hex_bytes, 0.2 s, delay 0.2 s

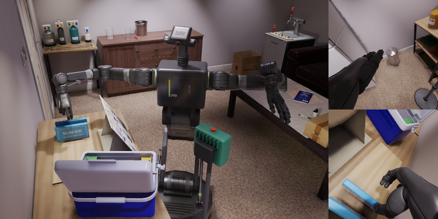R -580 851 1450, -9 98 18, 38 20 -90, 46, tips 15 17 124, 23 77 125, 6 78 125, -10 41 66, -22 39 60. L 483 655 1114, -27 95 -13, -44 -1 90, 29, tips 55 -104 74, 26 -143 97, 4 -153 102, -17 -145 98, -40 -123 85. Base. Camera 1817, 0 49 87, 100 0 0

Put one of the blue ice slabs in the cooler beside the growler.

7FE7FC8068008008008548008008008008008008008008008008008008008008008037FC802800800800B0B800800800800800800800800800800800800800800800800800800
